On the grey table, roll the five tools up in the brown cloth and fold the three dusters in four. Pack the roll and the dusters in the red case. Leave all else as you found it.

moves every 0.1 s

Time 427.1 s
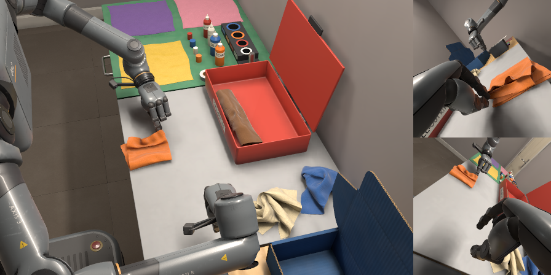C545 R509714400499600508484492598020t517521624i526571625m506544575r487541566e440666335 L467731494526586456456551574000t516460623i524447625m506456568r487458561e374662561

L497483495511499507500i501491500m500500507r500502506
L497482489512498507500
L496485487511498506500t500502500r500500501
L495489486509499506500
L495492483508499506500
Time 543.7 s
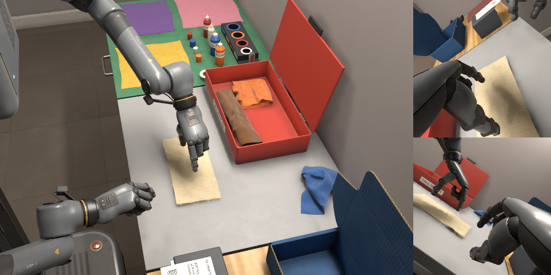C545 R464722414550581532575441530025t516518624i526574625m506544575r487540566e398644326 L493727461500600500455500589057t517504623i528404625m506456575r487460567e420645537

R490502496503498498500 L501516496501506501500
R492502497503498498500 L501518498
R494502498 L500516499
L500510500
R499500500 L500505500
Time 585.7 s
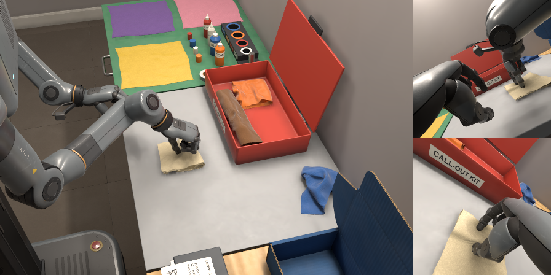C545 R488735474499600500600501506013t516526623i525567624m506544574r487540565e416678396 L445721495567574491426564481020t517479624i526428625m506456575r487460566e336653538

R498502495
R496502490499502500500
R494502485499503500500
R492502481500504500500
R491502479500505500500
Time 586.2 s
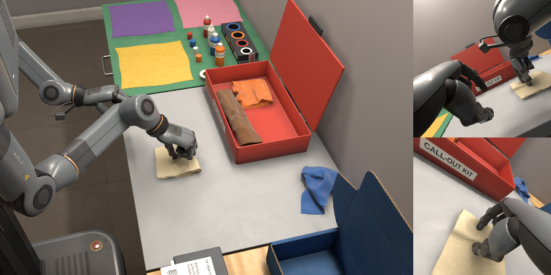C545 R485735467500600501600500502013t517527623i525568625m506544574r487540565e412679392 L445721495567574490426564481020t517479624i526428625m506456575r487460566e336653538

R490502478499505500500
R490502479499505501500
R489502479500505501500
R489502478500505500500
R489502478500506500500
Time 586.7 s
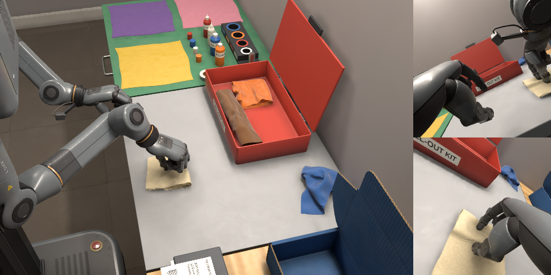C545 R480735456500600501600500492013t517527623i525568625m506544574r487540565e404679385 L445721495567574490426564481020t517479624i526428625m506456575r487460566e336653538

R489502479499507500500
R489502480499508500500
R489502482500510501500
R490502484500512501500
R491502485499512500500
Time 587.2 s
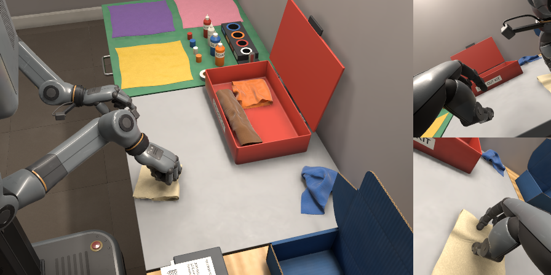C545 R475735447500600501597501474013t517527623i525568625m506544574r487540565e396678382 L445721495567574490426564481020t517479624i526428625m506456575r487460566e336653538

R491502486499512500500
R491502486499512501500
R491502486500512501500
R491502487500512500500
R491502488499512500500
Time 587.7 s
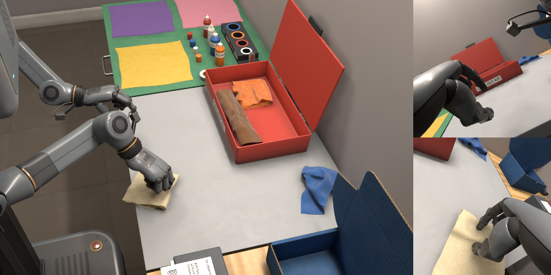C545 R470735440500600501589500454013t517527623i525568625m506544574r487540565e389678384 L445721495567574491426564481020t517479624i526428625m506456575r487460566e336653538

R491502488499512501500
R491502489500512501500
R490502490500512500500
R489502490499512500500
R488502491499512500500
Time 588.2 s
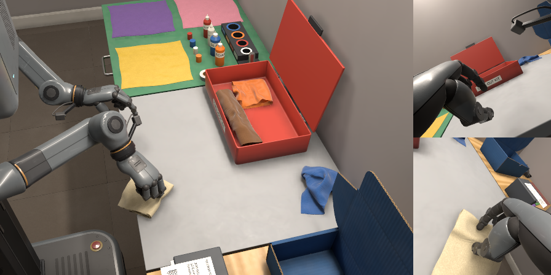C545 R465735435500600501576500435013t517527623i525568625m506544574r487540565e384676386 L445721495567574491426564481020t517479624i526428625m506456575r487460566e336653538

R488502491500512501500
R488502491500512501500
R489502493500511500500
R490502494500510500500
R492502495500508501500
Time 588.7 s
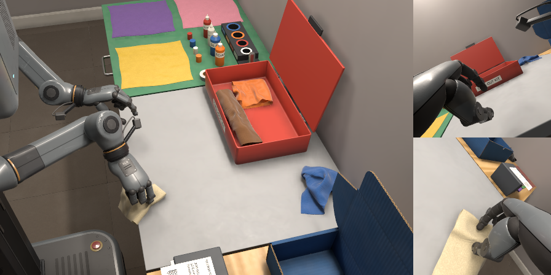C545 R460735431500600501562501422013t517527623i525568625m506544574r487540565e379675390 L445721495567574491426564481020t517479624i526428625m506456575r487460566e336653538

R494502497499505501500
hold
hold
R499502499
hold
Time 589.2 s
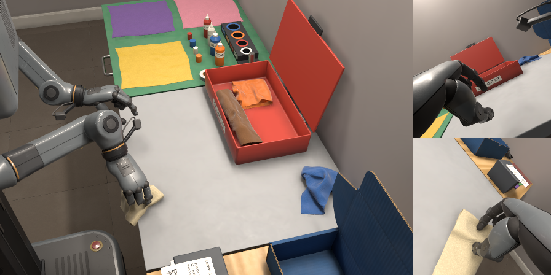C545 R459735431500600500560500420013t517527623i525568625m506544574r487540565e378675391 L445721495567574491426564481020t517479624i526428625m506456575r487460566e336653538

hold
hold
hold
R500502499
R502501500500499500500
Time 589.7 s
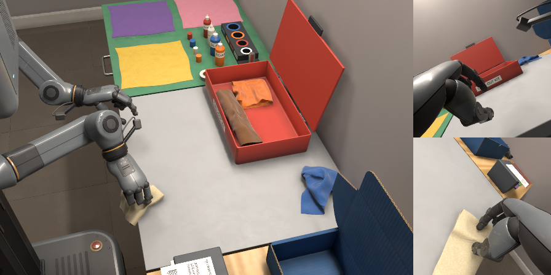C545 R459735431500600500560500420013t517527623i525568625m506544574r487540565e378675391 L445721495567574491426564481020t517479624i526428625m506456575r487460566e336653538

R505502501500498500500
R509502504500496500500
R513501506500495501500
R517501507500493501500
R518501508501491500500
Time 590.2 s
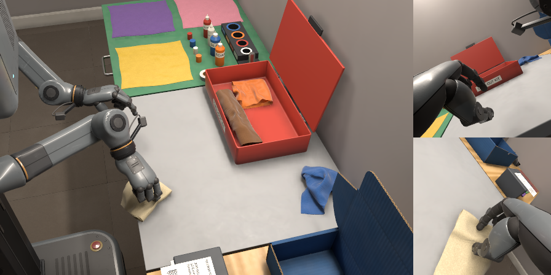C545 R465735434499600500567501426013t516527623i525568624m506544574r487540565e383676391 L445721495567574491426564481020t517479624i526428625m506456575r487460566e336653538

R516501509501490500500
R514501510500489500500
R511501510500489500500
R508501510500489500500
R506501511500488500500
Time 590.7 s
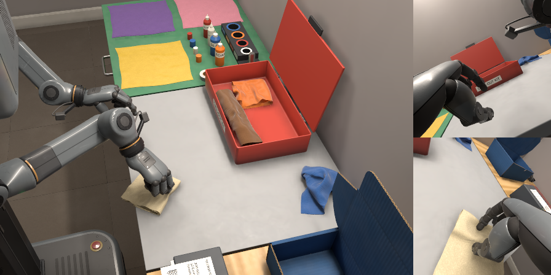C545 R471735439499600500581501441013t516527623i525568625m506544574r487540565e388677390 L445721495567574491426564481020t517479624i526428625m506456575r487460566e336653538

R505501511500488500500
R504501510501488500500
R503501511501488500500
R503501512500488500500
R502501511500488500500
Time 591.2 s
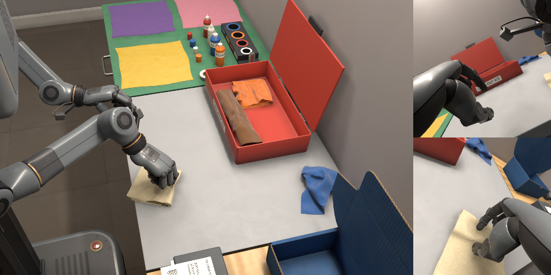C545 R473735445499600500592500461013t516527623i525568625m506544574r487540565e391678387 L445721495567574491426564481020t517479624i526428625m506456575r487460566e336653538

R500501511501489500500
R498501512501489500500
R497501511500488500500
R496501511500488500500
R493501511500488500500
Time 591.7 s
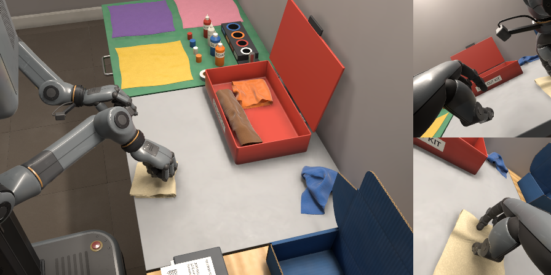C545 R472735451500600500598500482013t516527623i525568625m506544574r487540565e393678384 L445721495567574491426564481020t517479624i526428625m506456575r487460566e336653538

R491501511500488500500
R489501511500488501500
R488501511500489501500
R488502510500490500500
R489502508500491500500
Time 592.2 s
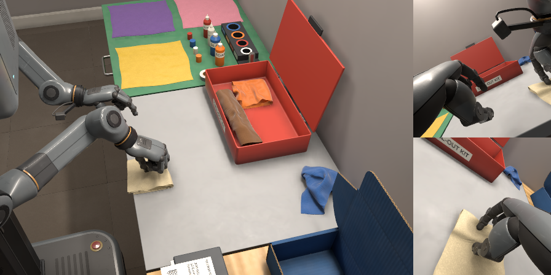C545 R466735457500600500600500502013t516527623i525568625m506544574r487540565e393678381 L445721495567574491426564481020t517479624i526428625m506456575r487460566e336653538

R492501505500494501500
R495502503501497501500
hold
R498501500500499500500
R499502500
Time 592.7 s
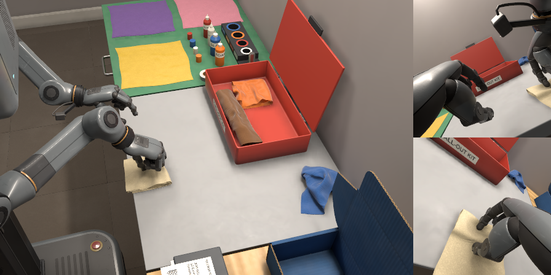C545 R464735458500600500600500507013t517527623i525568625m506544574r487540565e393678380 L445721495567574491426564481020t517479624i526428625m506456575r487460566e336653538

hold
R499501500
R497502500
R495502499
R492502498
R490502498
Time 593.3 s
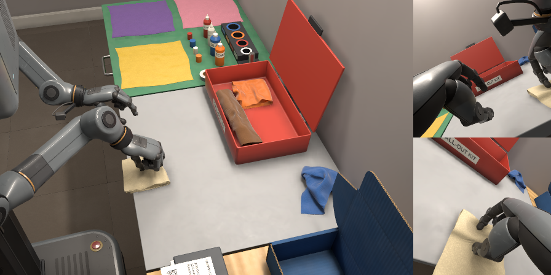C545 R463735458500600500600500507013t517527623i525569625m506544574r487540565e392678379 L445721495567574491426564481020t517479624i526428625m506456575r487460566e336653538

R491502498
R494502498
hold
hold
hold
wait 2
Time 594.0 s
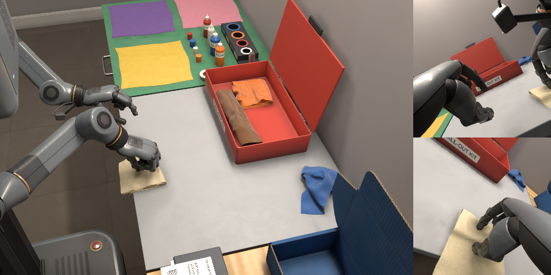C545 R460735457500600500600500507013t517527623i525569625m506544574r487540565e390677378 L445721495567574491426564481020t517479624i526428625m506456575r487460566e336653538

R499499500r500500501e503501498 L499500499t500504500i500497501
R499495500t500497500i500502500m500500501e507501495 L498500498
R500488500t500493500i500505500r500500501e509500493 L496500495500501499500i500497500
R500482499t500491500i500506500m500500501r500500501e506500494 L494501493500501497500
R498480499502498497500 L492502491499501496500
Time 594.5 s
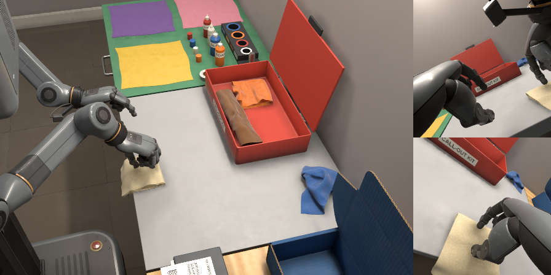C545 R460731457500600500600500507021t517521623i526573625m506544574r487540566e393677376 L443722493568573490427566482025t517482624i526425625m506456575r487460566e336653537

R497482497505495494500 L490503489499501496500
R495485493507494491500 L489504488500501496500
R494488490507493490500 L489504487500502496500
R492491488507493490500 L490504487500502496500
R491493487508493490500 L490506487499502496500
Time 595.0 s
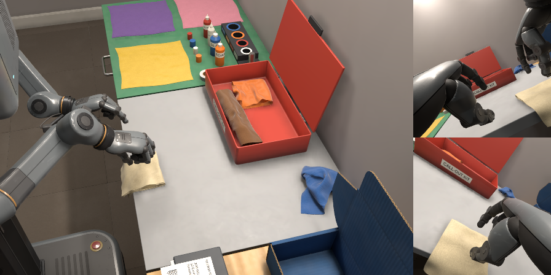C545 R458723453515598512597483517025t517518623i526575625m506544575r487540567e389673361 L438723486573567488432571483026t517483624i526425625m506456575r487460566e336655536

R490495488508493490500 L491506488499501496500
R490498488508493490500 L491507488500501496500
R489500488508495489500e498484474 L493507488500502496500
R488503488507497488500 L495507488499502496500
R486505489507497488500 L496508488500501496500
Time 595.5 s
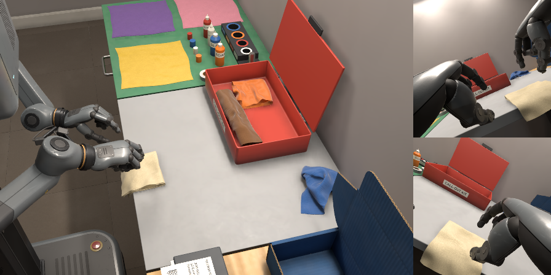C545 R452721447532590529589461523025t517518623i526575625m506544575r487540567e387664346 L434727480578560485438577484026t517483624i526425625m506456575r487460566e338659532

R485506489508497488500 L496509488501501496500
R485507489508497488500 L496510488501501495500
R485508489508497488500 L496511488500501495500
R487509490508497488500 L497512488500500495500
R488510492508497488500 L498513488501500495500
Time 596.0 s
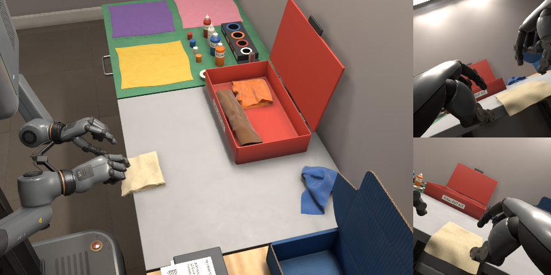C545 R445725441549576543576439520025t517518623i526575625m506544575r487540567e393660339 L432732473583553484445582485026t517483624i526425625m506456575r487460566e342665526

R489511493507497488500 L499513488501501495500e516512489
R491513495506498488500 L499512489501501496500e517511490
R493517496505498487500 L500512490501501496500e517511490
R493521496505498487500 L500512490501501496500e518511489
R495524496504499487500 L503510491501500497500e516509489
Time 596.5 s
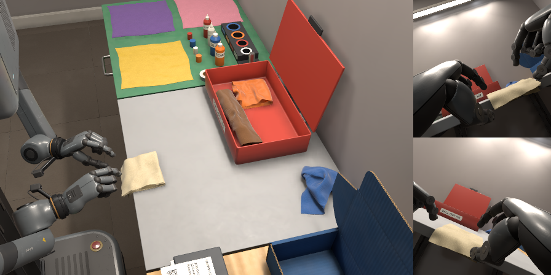C545 R440733438563556554558420515025t517518623i526575625m506544575r487540567e398666346 L432739467588545484453587488026t517483624i526425625m506456575r487460566e351672519

R497524498504499488500 L506508493500500498500
R501520500503499491500 L508507495
R506515501501500495500 L510505497
R508510502 L508503499
R507506501 L505502499
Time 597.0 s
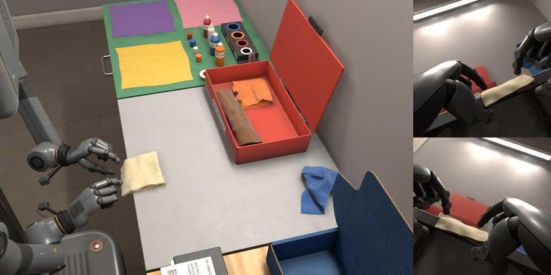C545 R442742438570543557545411511025t517518623i526575625m506544575r487540567e401673358 L436742464589544484454588488026t517483624i526425625m506456575r487460566e357674515

hold
hold
hold
R501500500t500494500i500506500 L501500501t500505500i500495500
R503500501t500493500i500507500 L503500501t500507500i501493500
